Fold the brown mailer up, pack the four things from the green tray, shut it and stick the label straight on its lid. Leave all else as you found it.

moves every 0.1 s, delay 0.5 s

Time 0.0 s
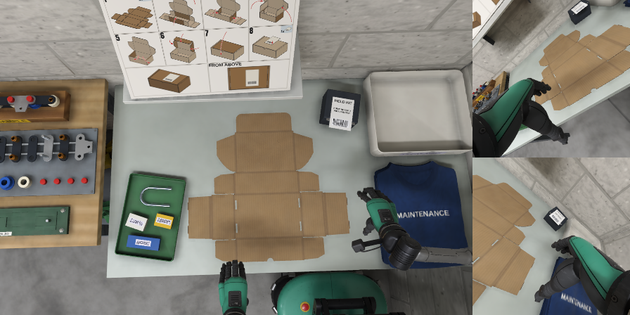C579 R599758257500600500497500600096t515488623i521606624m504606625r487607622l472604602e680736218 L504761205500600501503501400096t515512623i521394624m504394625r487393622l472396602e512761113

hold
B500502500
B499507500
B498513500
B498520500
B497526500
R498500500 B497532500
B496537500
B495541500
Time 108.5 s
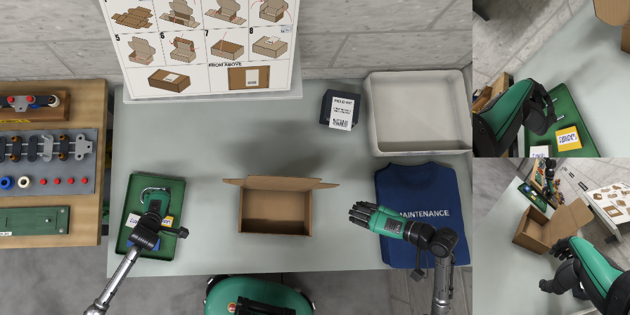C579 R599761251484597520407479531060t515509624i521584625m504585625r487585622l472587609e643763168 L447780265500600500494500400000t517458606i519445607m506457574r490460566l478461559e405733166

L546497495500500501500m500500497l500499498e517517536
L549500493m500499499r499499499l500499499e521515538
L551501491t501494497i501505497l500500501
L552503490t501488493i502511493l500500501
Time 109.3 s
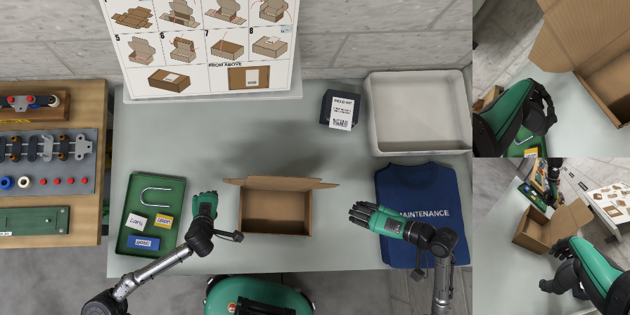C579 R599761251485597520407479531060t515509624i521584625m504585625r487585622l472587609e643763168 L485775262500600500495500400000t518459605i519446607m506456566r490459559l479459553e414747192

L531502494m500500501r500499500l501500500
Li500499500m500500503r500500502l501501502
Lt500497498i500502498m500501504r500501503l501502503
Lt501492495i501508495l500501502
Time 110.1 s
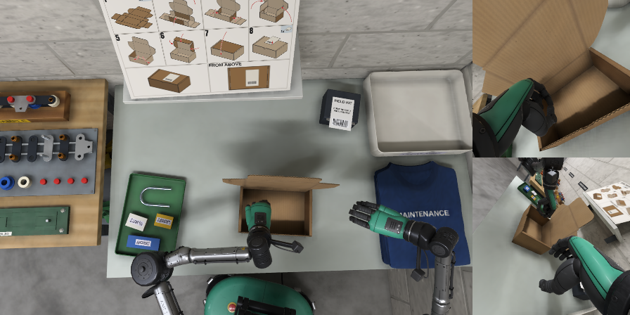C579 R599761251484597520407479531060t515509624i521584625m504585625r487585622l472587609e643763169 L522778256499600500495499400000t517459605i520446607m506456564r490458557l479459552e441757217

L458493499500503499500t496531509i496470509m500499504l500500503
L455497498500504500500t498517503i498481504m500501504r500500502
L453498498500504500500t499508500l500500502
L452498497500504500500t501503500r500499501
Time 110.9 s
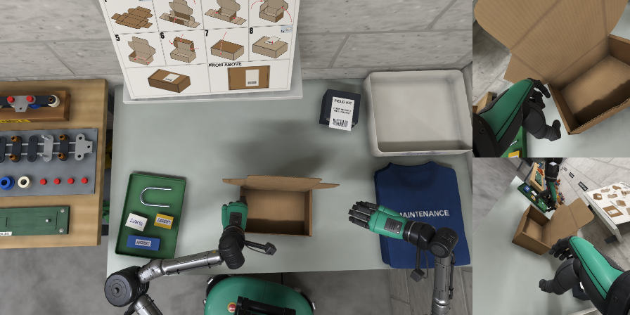C579 R599761251484597520407479531060t515509624i521584625m504585625r487585622l472587609e643763168 L502774256500600500491500400038t514489616i515416617m506456572r490461564l478460557e423752203

L451499497500504500500e492477453
L451498497500504500500
L451498498500504500500
L452500498499504500500
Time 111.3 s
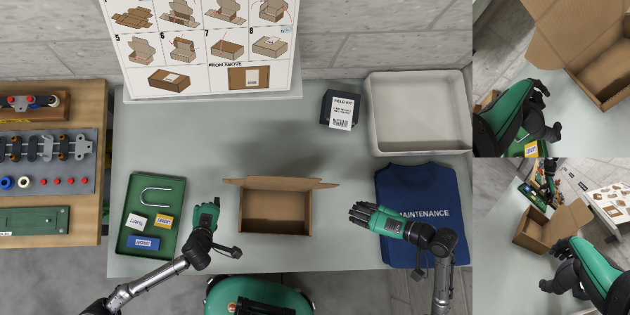C579 R599761251484597520407479531060t515509624i521584625m504585625r487585622l472587609e643763168 L481773254500600500485500401041t515491616i515415617m506457574r490460565l478460559e409742182

L454502498500504500500
L456506498500504500500
L457510498500504500500
L458513498500504500500
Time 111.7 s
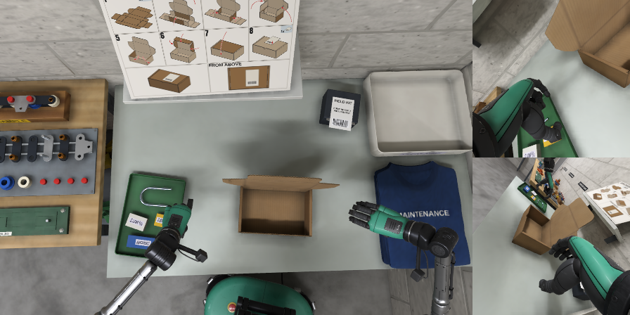C579 R599761251484597520407479531060t515509624i521584625m504585625r487585622l472587609e643763168 L460772253500600500479500402040t515491616i515415617m506457574r490460566l479461560e405732161

L459515498500503500500e500506493
L460516499500503500500
L463514499500503500500
L477508499500502501500
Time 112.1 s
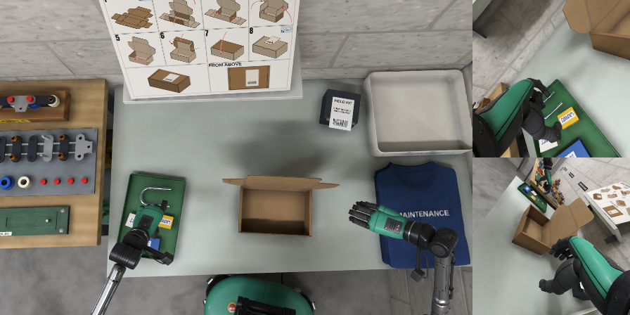C579 R599761251484597520407479531060t515509624i521584625m504585625r487585622l472587609e643763168 L439774252500600500473500404040t515491616i515415617m506457574r490460566l479461560e405728149

L492503499
hold
hold
hold
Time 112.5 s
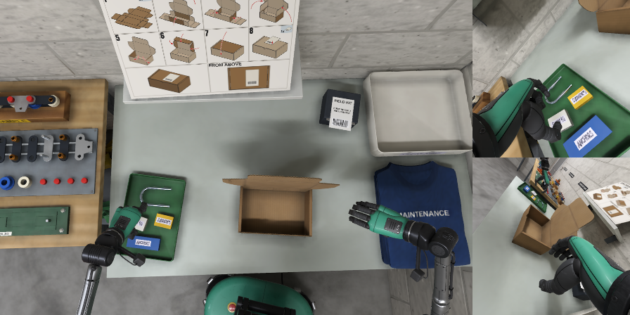C579 R599761251484597520407479531060t515509624i521584625m504585625r487585622l472587609e643764169 L421780251501600500468500405040t515491616i515415617m506457574r490460566l479461560e405729146

hold
Lt500501501i500499501m500500501
Lt501504504i501494505m499499512r500501505l500501501
Lt502511507i503486507m498489532r499499524l501503513
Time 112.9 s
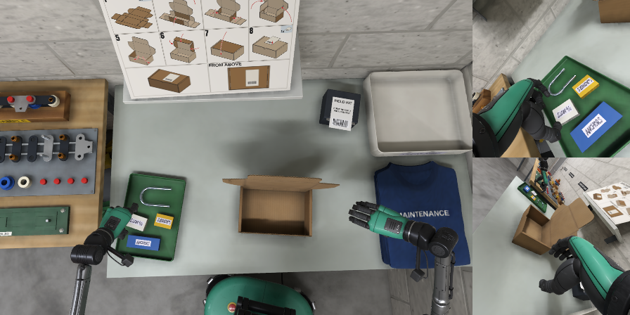C579 R599761251484597520407479531060t515509624i521584625m504585625r487585622l472587609e643763169 L415782251500600500467500406040t515491616i515415617m506457574r490460566l479461560e405730146

Lt500517506i505482505m498460546r496473550l499491537
Lt499515503i505486502m498441538r496440549l495459547
Lt499510500m499448518r498439530l492433528
Lm500476503r501463507l492444506
Lm500490499r501485498l498471493
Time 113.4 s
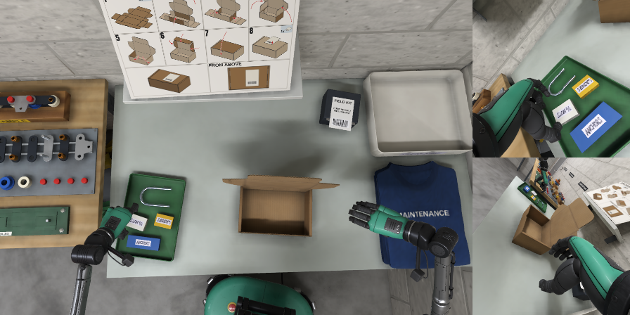C579 R599761251484597520407479531060t515509624i521584625m504585625r487585622l472587609e643763169 L415782251500600500467500406042t515492617i515413619m506457577r490460567l479461560e405730146

Lt500501500r500492498l500492496
Lr500494499
Lt500494501i500502500m500502500r500501500l500501501
L501501500t500487501i500507501m500509500r500509500l500506503
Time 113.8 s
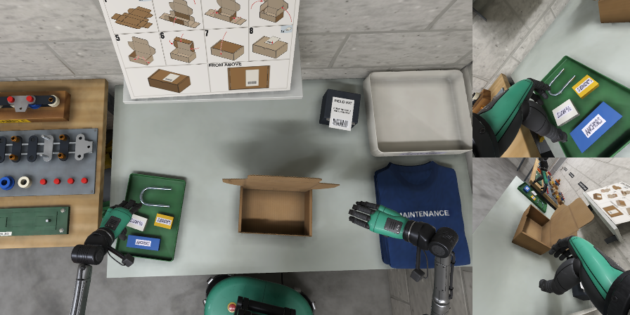C579 R599761251484597520407479531060t515509624i521584625m504585625r487585622l472587609e643763169 L415782251500600500467500406096t515510623i521394624m504404626r486411623l474425610e405730146

L501504500t500487501i500512501m500513500r500512500l500508504
L501506500t500487500i500514501m500512500r500512500l500507503
L500506500500499500500t500494500i500513500m500512500r500512500l501505503
L500505500t500494500i500505500m500505500r500505500l501507503
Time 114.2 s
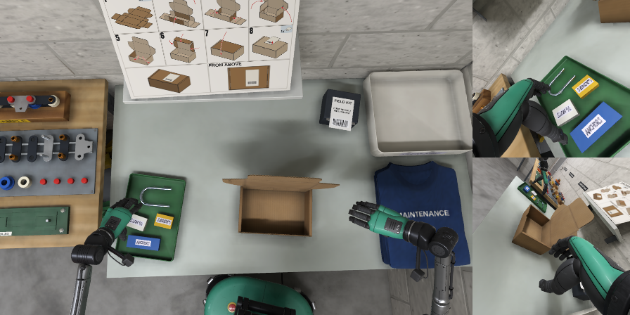C579 R599761251484597520407479531060t515509624i521584625m504585625r487585622l472587609e643763169 L415782251500600500467500406096t515512623i521394624m504394625r487394621l472396603e405730146

L501505500i500504500m500505500r500505500l501507502
L501505500t500494500i500501500m501500500r500502500
L501505500500499500500t500499500m500501500r500501500l500501500
L501505500t500497500i500501500m500501500r500501500l499500500
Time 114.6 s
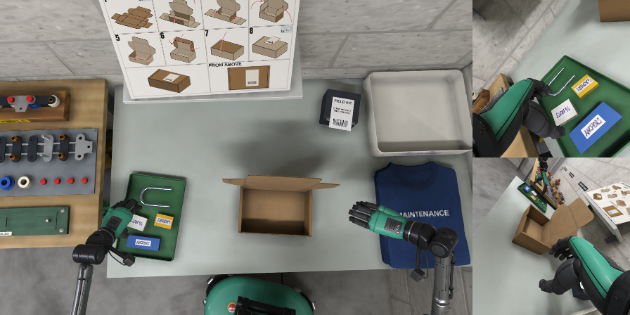C579 R599761251484597520407479531060t515509624i521584625m504585625r487585622l472587609e643763169 L415784251500600500467500406077t515498624i521406625m504406625r487406622l472404606e405730146

L501506500t500501500m500502500
L501506500
L500506500
L500511500500499500500
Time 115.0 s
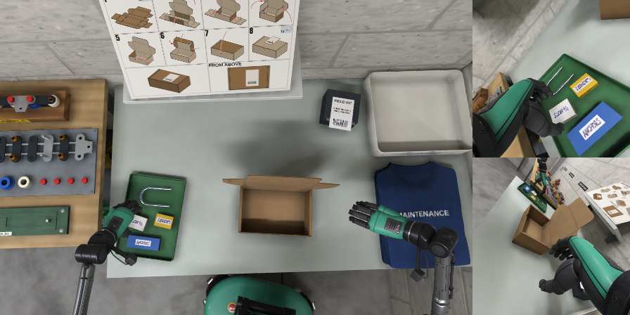C579 R599761251484597520407479531060t515509624i521584625m504585625r487585622l472587609e643763169 L415786251500600500467500405064t515492624i521414625m504413625r488413622l473412609e405730146

L500518500
L501515500
L500507501
L501502504
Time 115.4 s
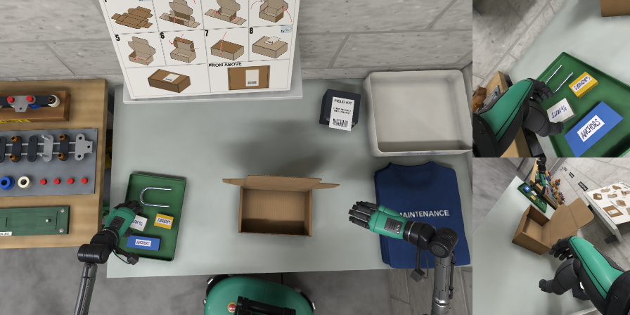C579 R599761251484597520407479531060t515509624i521584625m504585625r487585622l472587609e643763169 L416789251500600500468500405062t515491624i521414625m504414625r488414622l472412609e405730146

L502500507
L502498503
L499497497
L498501495
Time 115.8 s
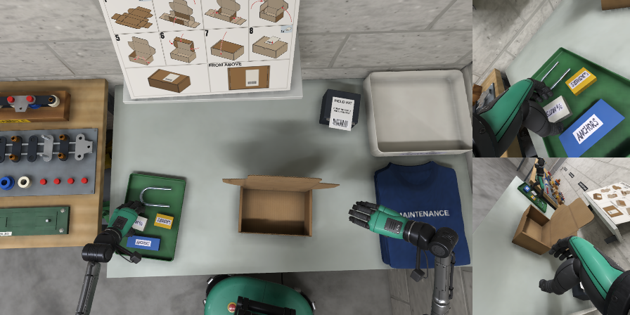C579 R599761251484597520407479531060t515509624i521584625m504585625r487585622l472587609e643764169 L416795251500600500469500405062t515491624i521414625m504414625r488414622l472412609e405730147

L499507497
L500508499
L500505500
hold
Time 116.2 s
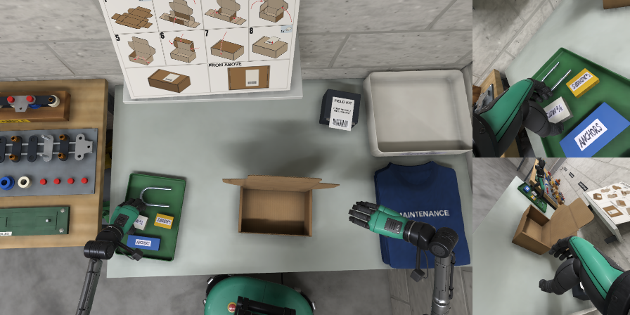C579 R599761251484597520407479531060t515509624i521584625m504585625r487585622l472587609e643763169 L416795253500600500469500405062t515492624i521414625m504414625r488414622l472412609e405731149

hold
hold
Lt500497500i500503500m500502500r500503500l500503500
Lt500495500i500505500m500505500r500505500l500506500
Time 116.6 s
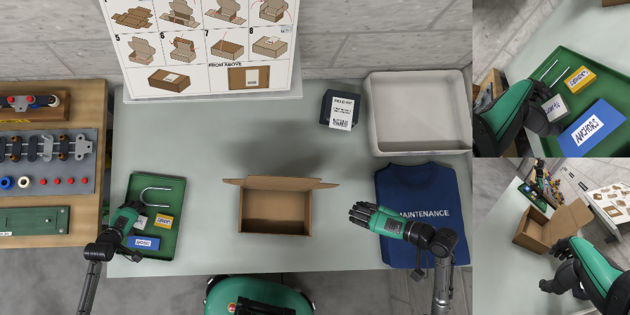C579 R599761251484597520407479531060t515509624i521584625m504585625r487585622l472587609e643763169 L416797252500600500469500405062t515492624i521414625m504415625r488414622l472412609e405730148

Lt500495500r500505500
Lt500495500i500505500m500505500r500505500l500505500
L500501499t500496500i500505500m500504500r500505500l500505500
Lt500496500m500505500r500505500l500505500
Lt500501500i500505500m500504500r500505500l500505500
